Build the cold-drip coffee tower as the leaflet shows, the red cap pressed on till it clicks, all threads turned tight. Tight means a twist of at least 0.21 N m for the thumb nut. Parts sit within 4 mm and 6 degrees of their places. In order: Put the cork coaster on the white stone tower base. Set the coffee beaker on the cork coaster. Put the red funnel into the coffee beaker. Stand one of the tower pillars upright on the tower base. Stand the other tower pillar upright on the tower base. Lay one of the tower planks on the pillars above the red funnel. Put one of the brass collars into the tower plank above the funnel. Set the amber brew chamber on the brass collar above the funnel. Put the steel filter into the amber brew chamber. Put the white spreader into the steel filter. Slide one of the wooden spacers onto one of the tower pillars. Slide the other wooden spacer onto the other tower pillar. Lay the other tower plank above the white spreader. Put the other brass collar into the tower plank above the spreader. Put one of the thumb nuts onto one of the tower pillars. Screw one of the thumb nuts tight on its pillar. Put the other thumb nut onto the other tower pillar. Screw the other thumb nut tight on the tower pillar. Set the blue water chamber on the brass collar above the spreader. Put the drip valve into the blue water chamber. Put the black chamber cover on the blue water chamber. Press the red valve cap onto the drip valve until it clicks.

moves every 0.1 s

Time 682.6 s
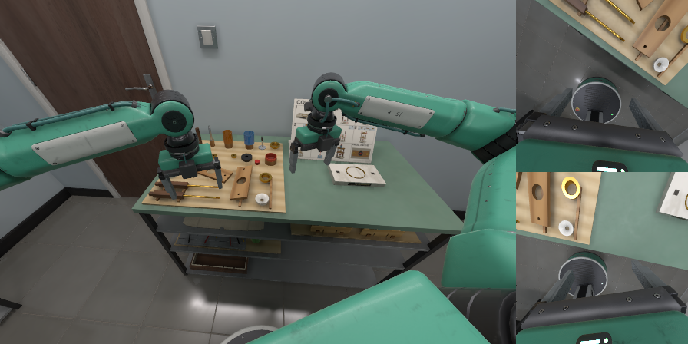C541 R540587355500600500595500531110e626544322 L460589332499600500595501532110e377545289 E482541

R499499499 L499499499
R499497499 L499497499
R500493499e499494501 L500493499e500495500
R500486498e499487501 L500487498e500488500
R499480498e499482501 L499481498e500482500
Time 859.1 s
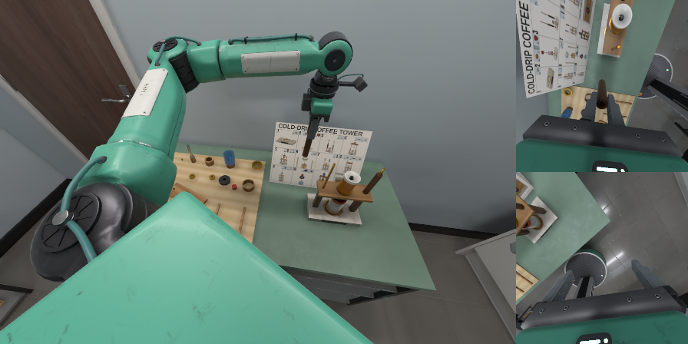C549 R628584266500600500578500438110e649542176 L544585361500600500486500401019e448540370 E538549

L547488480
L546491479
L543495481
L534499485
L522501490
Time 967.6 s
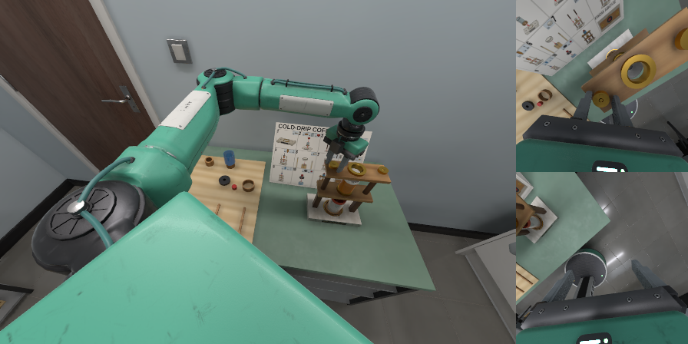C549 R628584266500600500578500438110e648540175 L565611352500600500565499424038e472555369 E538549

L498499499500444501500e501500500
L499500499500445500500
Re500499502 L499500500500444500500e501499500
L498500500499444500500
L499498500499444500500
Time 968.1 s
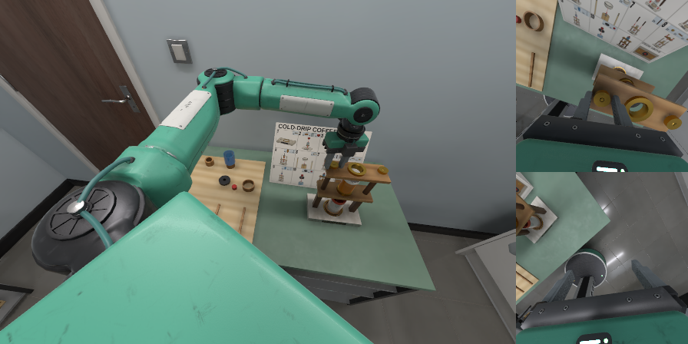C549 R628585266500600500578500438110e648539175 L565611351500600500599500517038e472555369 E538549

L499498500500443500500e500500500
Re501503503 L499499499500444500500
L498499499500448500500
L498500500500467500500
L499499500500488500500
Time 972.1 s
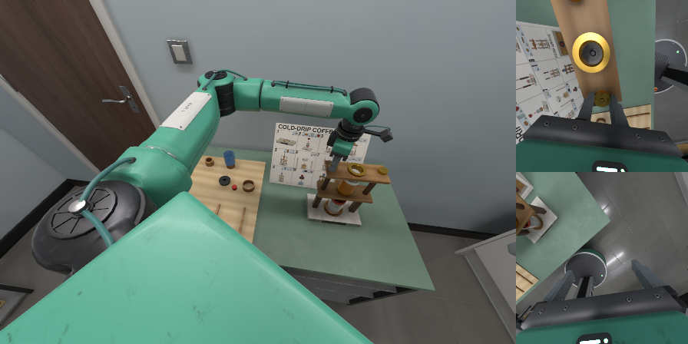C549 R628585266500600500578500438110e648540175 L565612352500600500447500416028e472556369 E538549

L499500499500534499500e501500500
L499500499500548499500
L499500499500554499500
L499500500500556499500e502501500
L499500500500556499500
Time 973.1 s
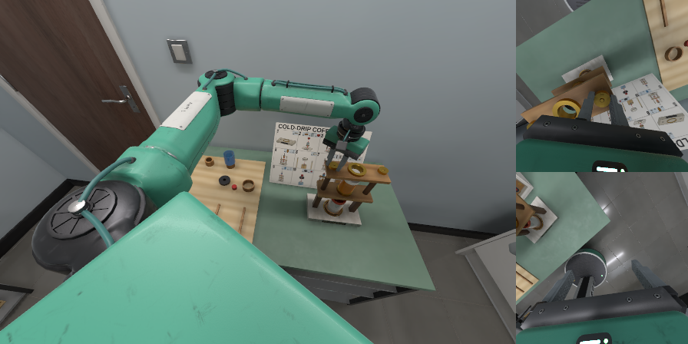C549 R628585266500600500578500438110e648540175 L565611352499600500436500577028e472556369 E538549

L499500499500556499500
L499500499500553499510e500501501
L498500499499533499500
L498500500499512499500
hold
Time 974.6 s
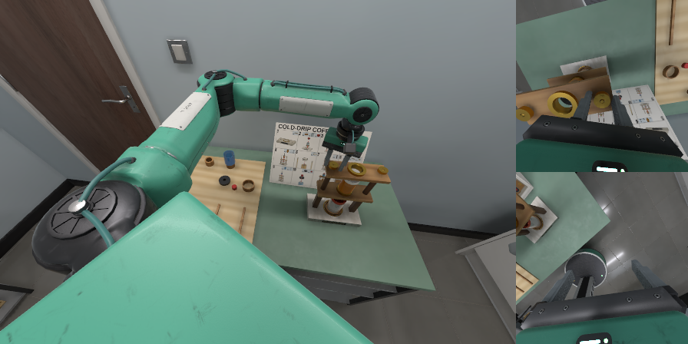C549 R628585266500600500578500438110e648540175 L565612352500600499409500541038e472557369 E538549

L499499499500444500500
L498498500500444501500
L498499500500443501500e502500500
L499499499500444500500
L499499499500444500500e501500501
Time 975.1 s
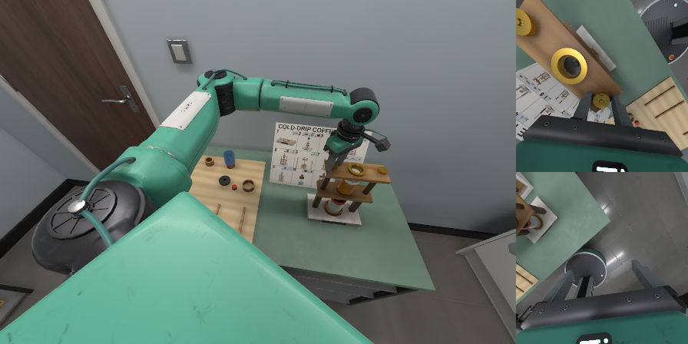C549 R628585266500600500578500438110e648540175 L565611351500600500419500442038e472556369 E538549

L498500500499445501500
L499499500499445500500e502500500
L499499500500444500500
L498499499500444501500e502499500
L498500499499444501500
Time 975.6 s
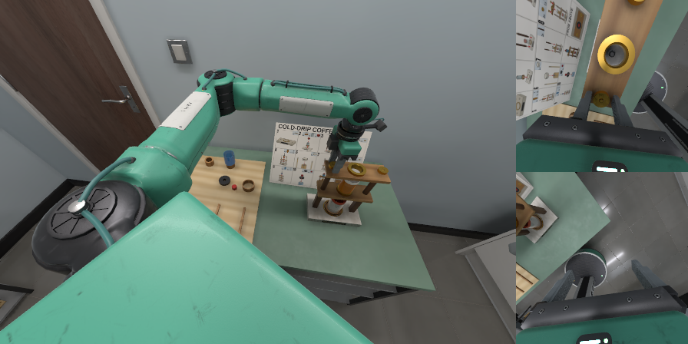C549 R628585266500600500578500438110e648540175 L565612351500600500509500400038e472556369 E538549

L499499500500444500500
L499499500500444500500e502500500
L499499499500444500500
L499499500499444500500e502499500
L498500500499444500500
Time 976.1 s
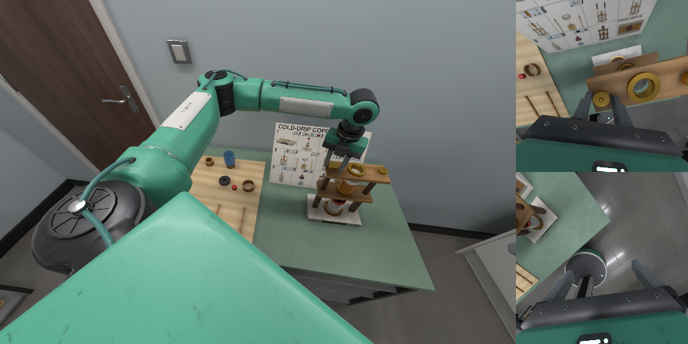C549 R628585266500600500578500438110e648540175 L565612351500600500590500457038e472556369 E538549

L498499500500443500500
Re500500501 L498499499500443501500e502499500
L499499499500444501500
L499499500500444500500
L499499500500444500500e499499500
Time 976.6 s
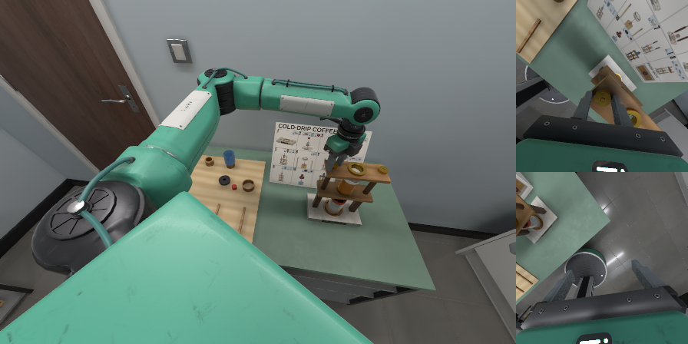C549 R628584266499600500578500438110e648540175 L565611351500600500582500557038e472555369 E538549

L498499500499448500500
L499499499500467500500
L499499499500488500500
hold
hold
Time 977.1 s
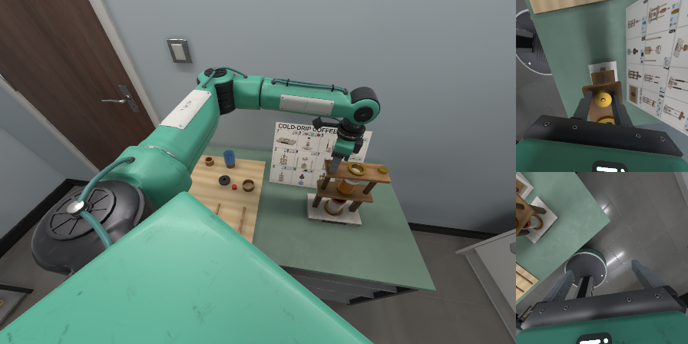C549 R628584266500600500578500438110e648539175 L565611351500600499545501589038e472555369 E538549

L498499500500500500462
hold
hold
hold
L499499500500504499500
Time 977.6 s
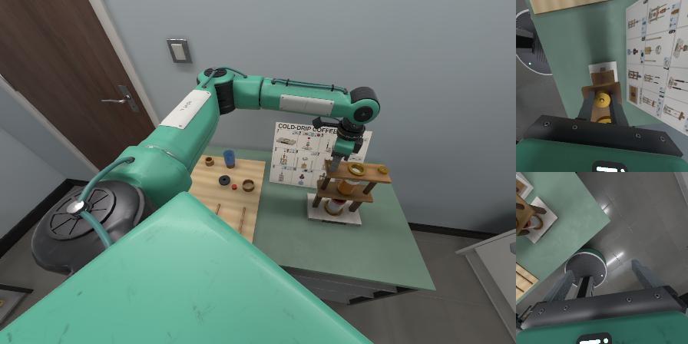C549 R628584266500600500578500438110e648539175 L565611351500600499545501589029e472555369 E538549

L499499500500523499500
L499499500501544499500e501501500
L499499499501554499500
L499500499501556499500
L499500500501556499500e502500500
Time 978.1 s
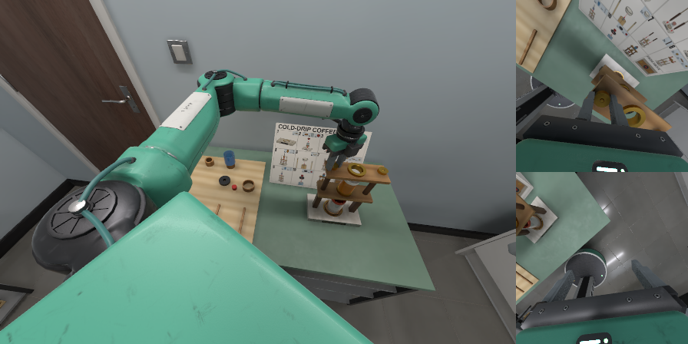C549 R628585266500600500578500438110e648540175 L565612351500600500597500525028e472556369 E538549

Re501504502 L499500500500557499500
L499500500500556499500
L499500499500556499500e501502500
L499500499500556499500
L499500499500556498500e500501501
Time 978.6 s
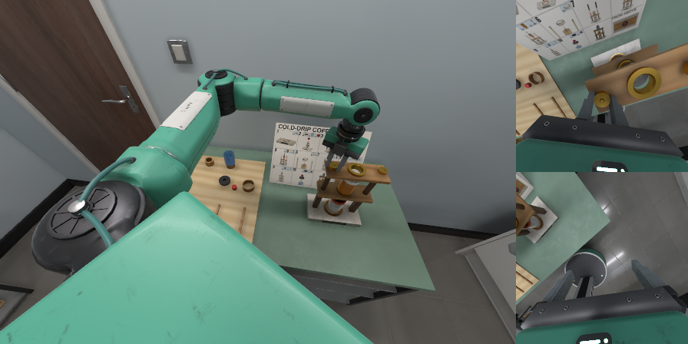C549 R628585266500600500578500438110e648540175 L565612352499600500571500430028e472556369 E538549

L499500499500557498500
L499500499500557499500
L499500499500555499500e501501501
L499500500500555499500
L499500500499556499500
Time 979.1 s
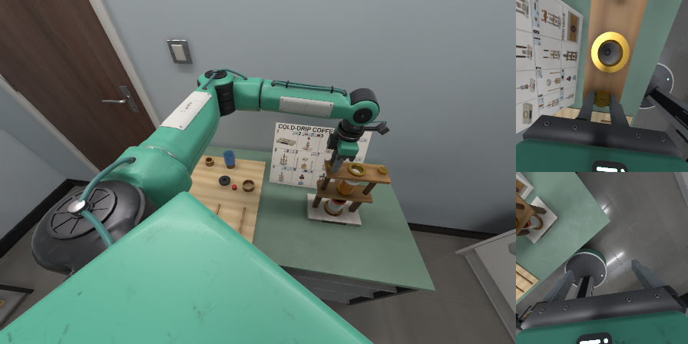C549 R628585266500600500578500438110e648540175 L565612352500600500475500403028e472556369 E538549

L499500499500556499500e501501501
L499500499500556499500
L499500499500557499500
L499500500500556499500e501501501
L499500500500556499500
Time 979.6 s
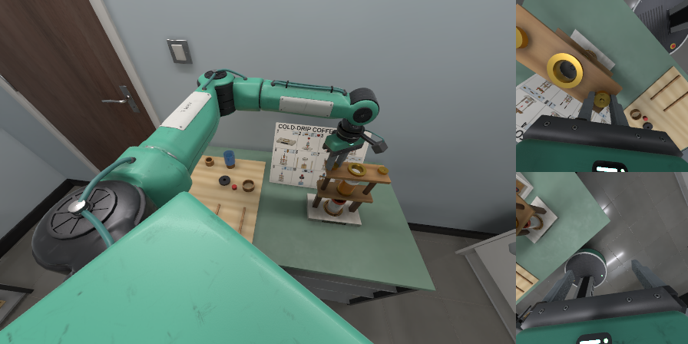C549 R628585266500600500578500438110e648540175 L565611352500600499404499473028e472556369 E538549

L499500500500556499500
L499500499501557499500e502501500
L499500499500556498500
L499500499500556498500e500500501
L499500500500556498500
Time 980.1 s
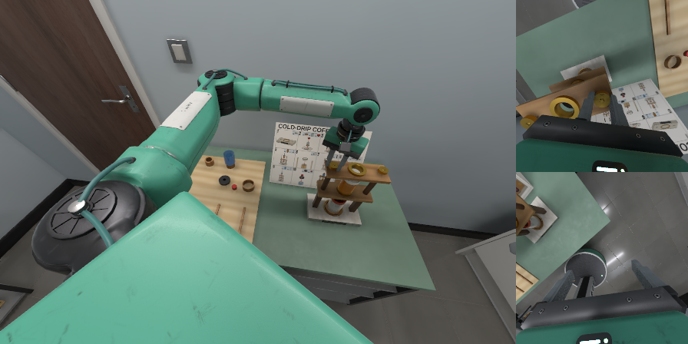C549 R628584266500600500578500438110e648540175 L565611351499600500428500570028e472556369 E538549

L499500500500557499500
L499500499500556499500e500501501
L499500499500552499510
L499499499500533499500
L499499500499512499500
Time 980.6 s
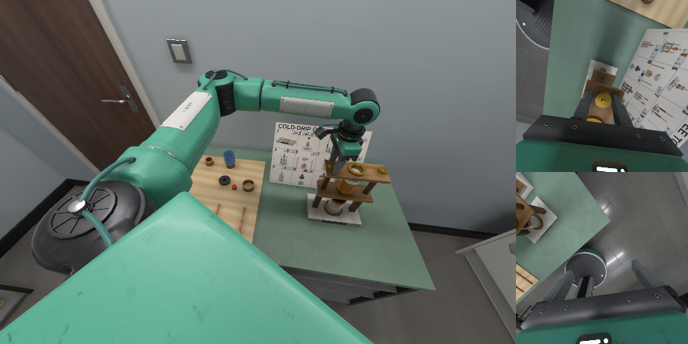C549 R628584266500600500578500438110e648540175 L565612351500600500501500600038e472556369 E538549

hold
L498499500500496500500
L498499499500477500500
L499499499500456500500e501499500
L499499500500446500500
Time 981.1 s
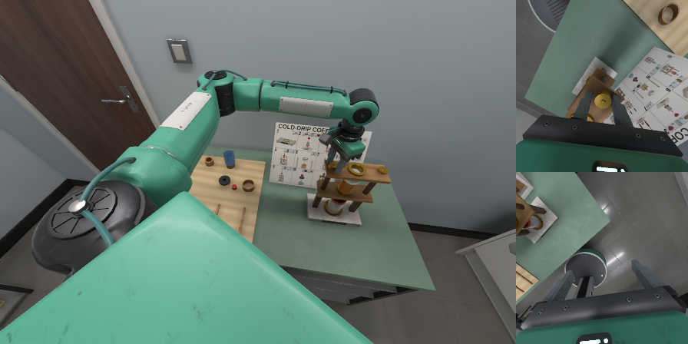C549 R628585266500600500578500438110e648540175 L565612351500600500460500591038e472556369 E538549

L499499500500444500500
L498500500500443501500e502500500
L499499500500444501500
L499498499500445500500
L498499499500443500500e502501500
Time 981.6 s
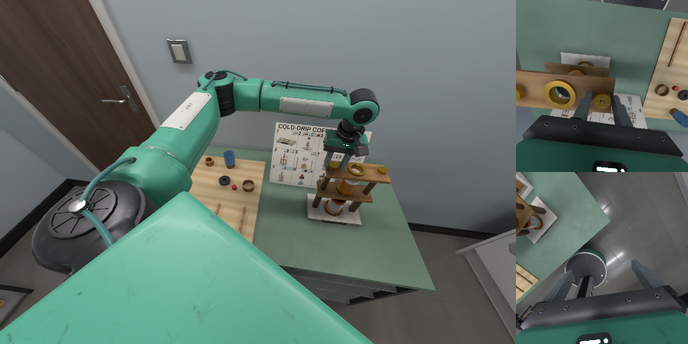C549 R628585266500600500578500438110e648540175 L565612351500600500401500511038e472557369 E538549

L498499500499443500500
L499499500499444500500e502499500
L499500500500445501500
L499499499500445501500
L498500499500444500500e501501501
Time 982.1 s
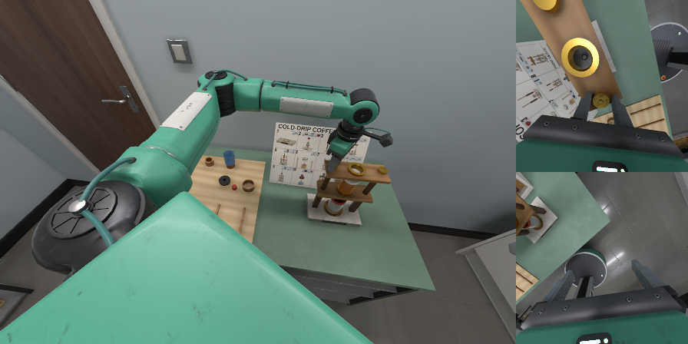C549 R628585266500600500578500438110e648540175 L565612351500600500440500420038e472556369 E538549

L498499500500444500500
L499499500499443500500e502500500
L499499500499444500500
L499499500500444501500e502500500
L498500499500444501500
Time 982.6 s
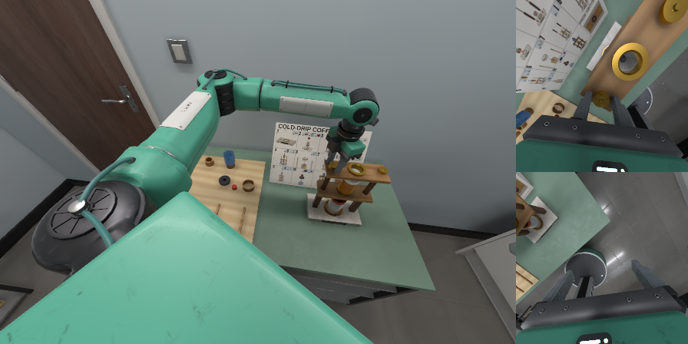C549 R628585266500600500578500438110e648540175 L565612352500600500540500408038e472556369 E538549

L499499499500444500500e501500501
L498499500499445500500
L498499500499445500500e501500501
L498500499500443500500
L499499499500444500500e502500500
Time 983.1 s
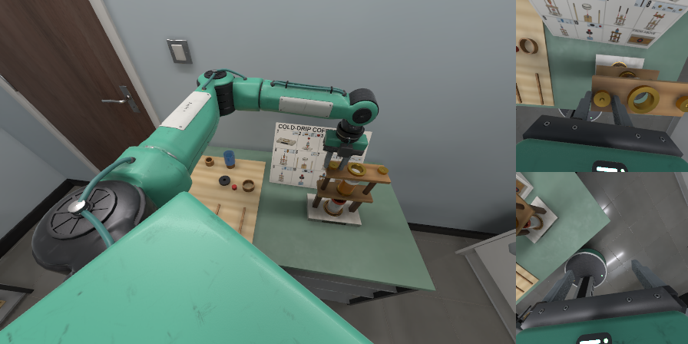C549 R628585266500600500578500438110e648540175 L565612351500600500599500487038e472556369 E538549

L499499499499444501500
L499499500499444501500e502500500
L499499500500444500500
L499499500500444500500e501500501
L498500499500448500500
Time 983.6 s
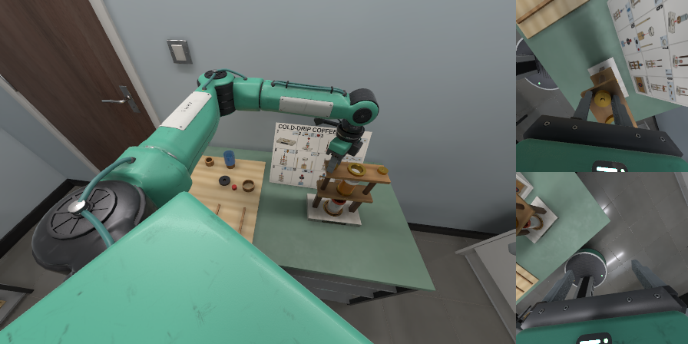C549 R628585266500600500578500438110e648540175 L565612351500600499562500579038e472556369 E538549

L498499500500467500500
L499499500500487500500
L499499500
hold
L498499499500501500462
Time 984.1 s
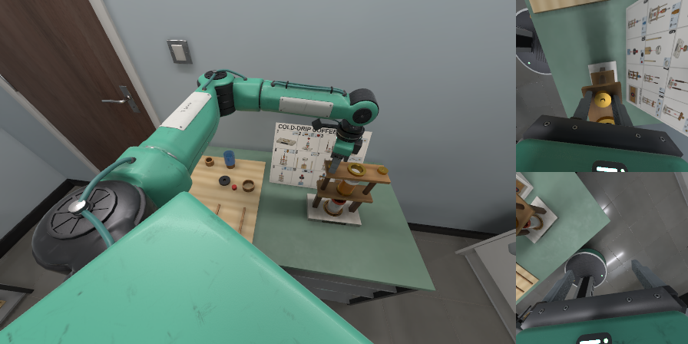C549 R628585266500600500578500438110e648540175 L565612351500600500545500590038e472556369 E538549

hold
hold
hold
L499499500500504500500
L499499500500523500500e502499500
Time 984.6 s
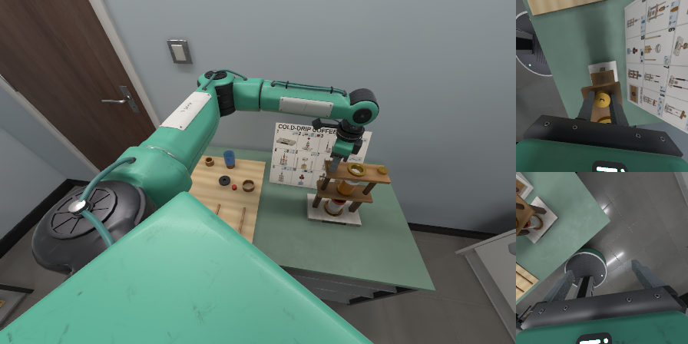C549 R628585266500600500578500438110e648540175 L565612351500600499550500586029e472556369 E538549

L499499500500544499500
L499499499500554499500e501500501
L499499499501556499500
L499499500501556499500
L499499500500557499500e501500500
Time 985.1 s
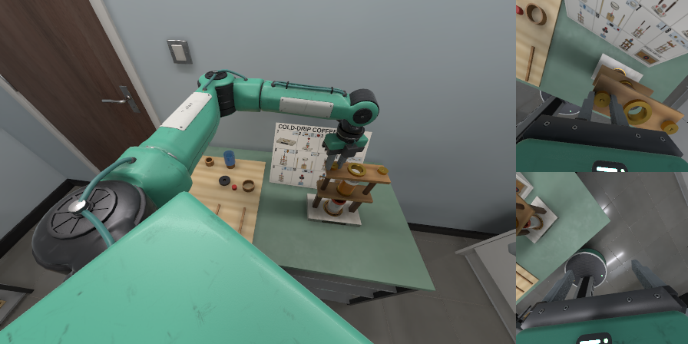C549 R628585266500600500578500438110e648540175 L565612351500600500600501505029e472556369 E538549

L499499500500556499500
L499499499500554499500
L499499499500541499500
L499499499500528499500e501500500
L499499499500520499500
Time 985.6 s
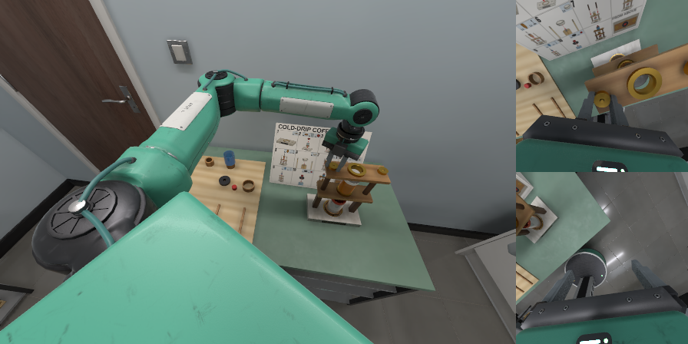C549 R628585266500600500578500438110e648540175 L565612351499600500576501435029e472556369 E538549

L499499499499518499500
L499499499499518499500
L499499499499521499500
L499499499500534499500e501500500
L499499499500548499500
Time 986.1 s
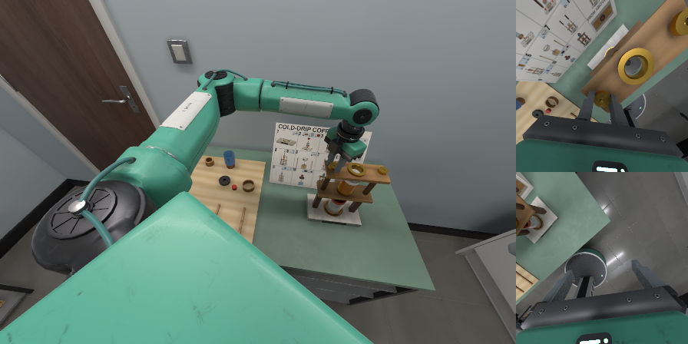C549 R628585266500600500578500438110e648540175 L565612351500600500544500410029e472556369 E538549

L499499499500554499500
L499499500500556499500e502500500
L499499500500556499500
L499499499500553500500
L499499499500541500500
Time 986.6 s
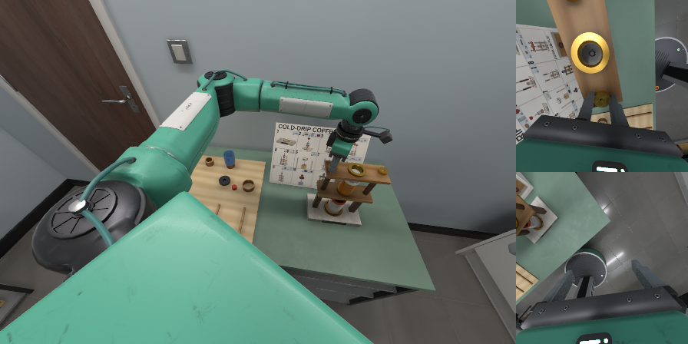C549 R628585266500600500578500438110e648540175 L565612351500600500441500419029e472557369 E538549

L499499499500527500500e502499500
L499499499500489500500
hold
hold
hold
hold
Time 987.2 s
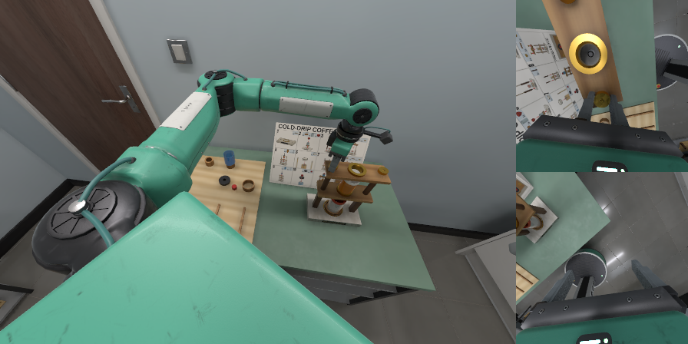C549 R628585266500600500578500438110e648540175 L565612351500600500444500417028e472556369 E538549

L499499500500504500500
L499499500500508500500
L498499499500511500500
L498499499500511500500
L498499499500508500500
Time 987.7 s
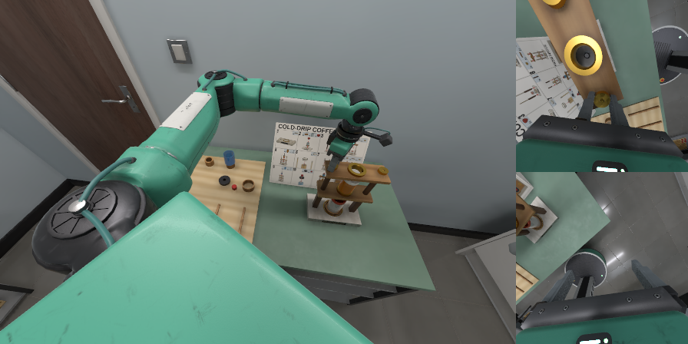C549 R628585266500600500578500438110e648540175 L565612351500600500435500424028e472557369 E538549

hold
hold
L499499500500500500500
L499499500500499499515
hold
hold
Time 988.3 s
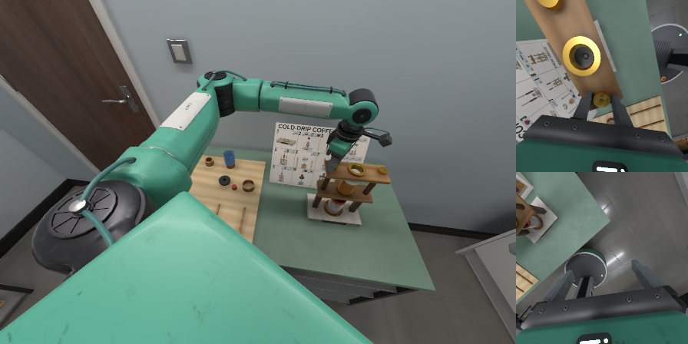C549 R628585266500600500578500438110e648540175 L565612352500600500433500425044e472557369 E538549

hold
L499497499
L498489499
L498480500
L495480502
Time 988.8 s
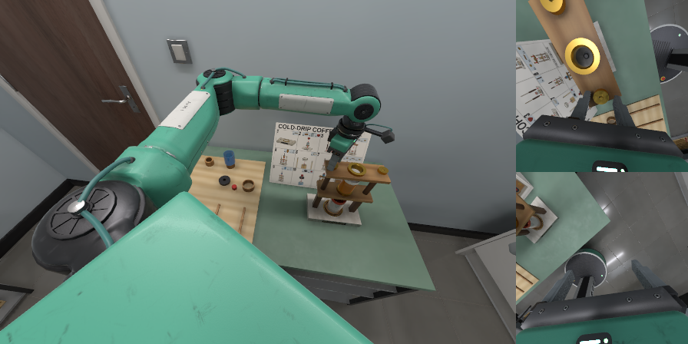C549 R628585266500600500578500438110e648540175 L565608351501600500433500425043e471555369 E538549

L490486505500500500509
L480496512
L469504520500499500512e470501504
L461511524e461505504
L457516527500499500510e458508502
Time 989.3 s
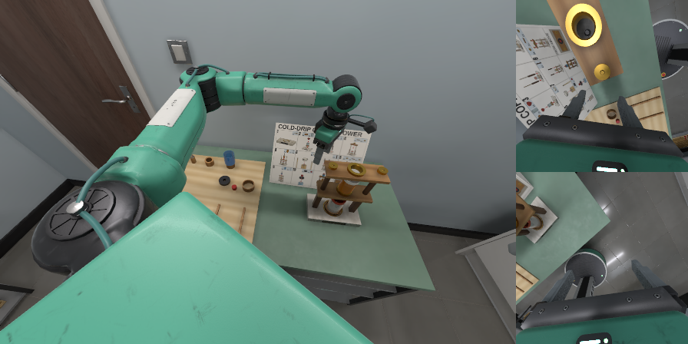C549 R628585266500600500578500438110e648540175 L553607359501600500434500425061e458555371 E538549

L456520527e458511500
L457521527500500500509e458510498
L458519527500500500500e459509496
L457520527e463506495
L458520526500499500500
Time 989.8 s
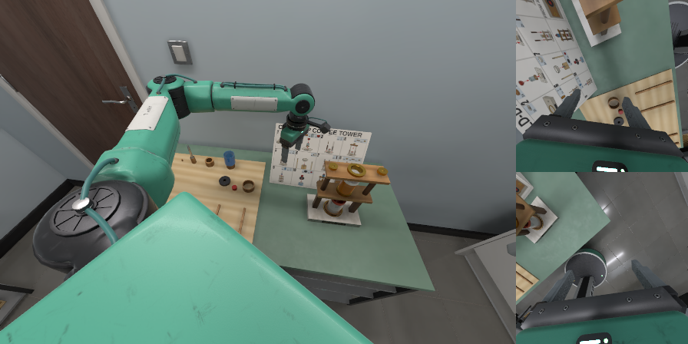C549 R628585266500600500578500438110e649540175 L530618375500600500434500424080e436559369 E538549

L457520527
L457519527
L458521526
L458521527501499500500
L458521527e475501490
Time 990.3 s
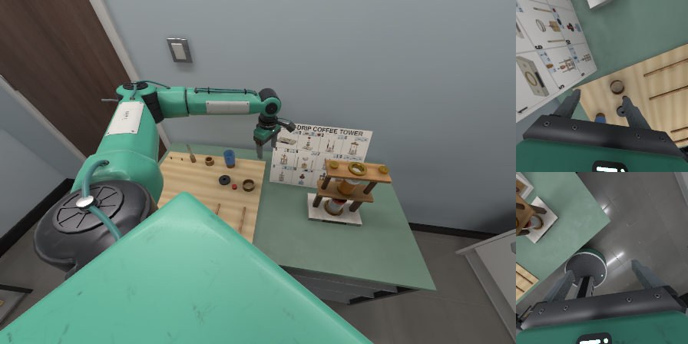C549 R628584266500600500578500438110e649540175 L508629390500600500435500424080e417562364 E538549

L458520527500499500500
L458520527
L458520527
L458519527501499500500
L458519527
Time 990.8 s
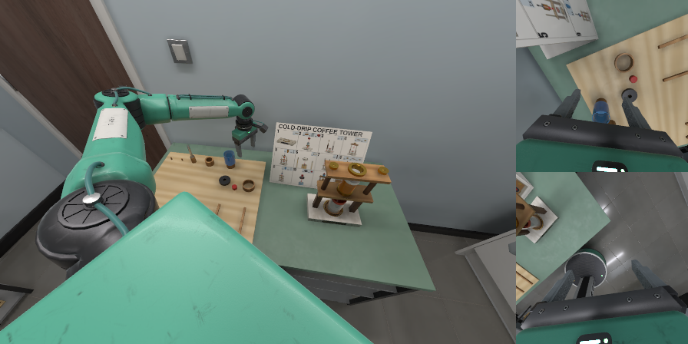C549 R628585266500600500578500438110e649540175 L485641405501600500436500423080e405564358 E538549

L459520526
L459520526
L462518524500499500500e497501498
L470513519
L480508513
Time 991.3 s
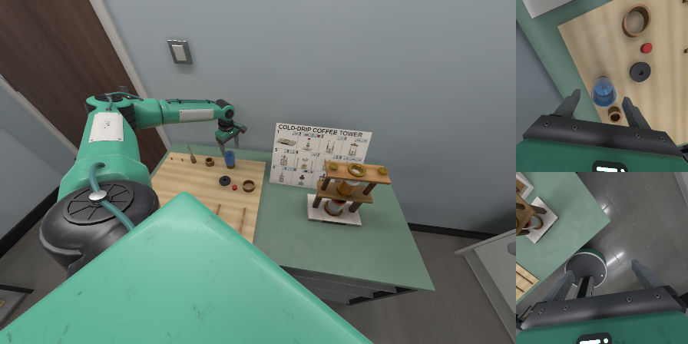C549 R628585266500600500578500438110e649540175 L466651417501600499437500422080e401566355 E538549

L490504505
hold
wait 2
L500499499
hold
L501499498
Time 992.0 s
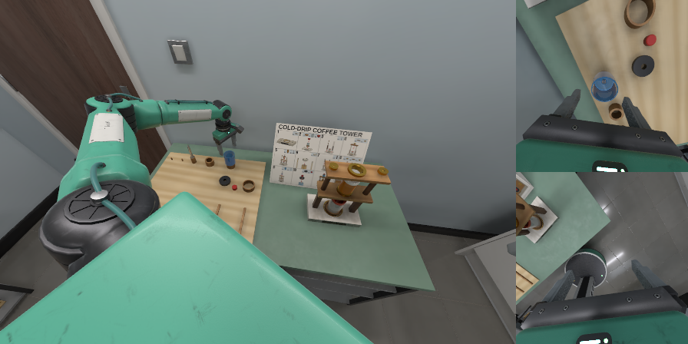C549 R628585266500600500578500438110e649540175 L462653420501600499437500422080e401566355 E538549

L502499498
hold
hold
hold
L499504496501499500500
L499511494501498501500
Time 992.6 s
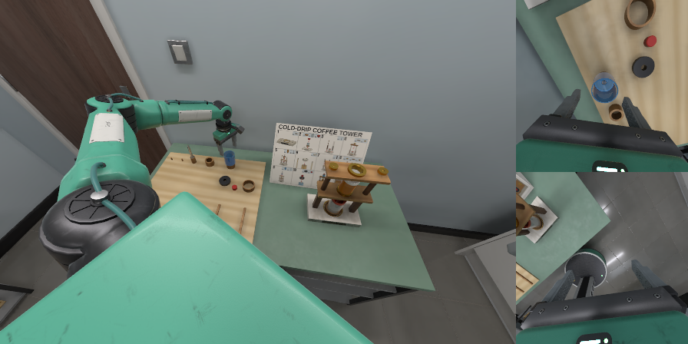C549 R628585266500600500578500438110e649540175 L463654419501600500438500422080e401566355 E538549

L499517494
L500519497
L500517499
L500512499
L500507498
